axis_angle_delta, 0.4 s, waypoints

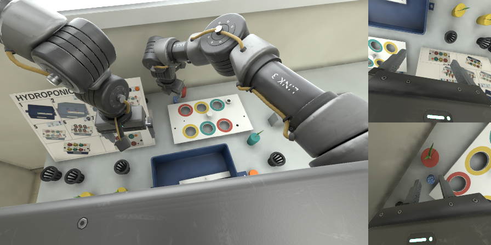R 622 -26 919, 23 -17 -96, -58 -81 0, 44. L 339 121 1082, 0 0 -100, 0 100 0, 110. Base. Camera 116 -8 1533, 49 -6 -87, -12 -99 0

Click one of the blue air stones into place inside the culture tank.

right position: -0.1 0.0 -3.5; rotation: -0.13 -0.99 0.00 0.5
left position: 0.0 0.0 0.0
base: 0.0 0.0 0.0
